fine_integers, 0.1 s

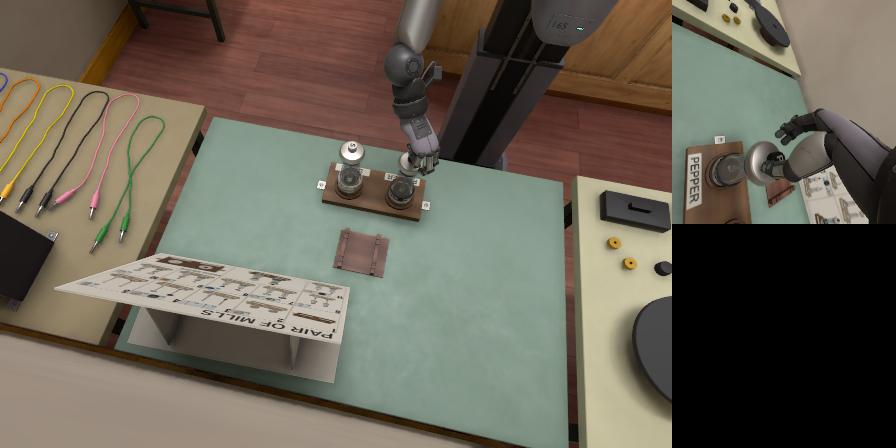R 505 -279 199, 0 0 -100, 76 65 0, 34, tips 12 14 105, 20 61 106, 5 60 105, -8 34 55. Base. Camera 992 -359 897, -40 -7 -91, -21 98 2
50454,-27854,19878,13204,28505,-16,3365,1194,1438,10482,1991,6091,10552,522,6034,10539,-807,3371,5523,0,0,0

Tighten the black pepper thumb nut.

50966,-27217,19917,13200,28507,-9,2025,1294,1938,10482,1964,6134,10517,518,6119,10545,-807,3380,5524,8,0,-1
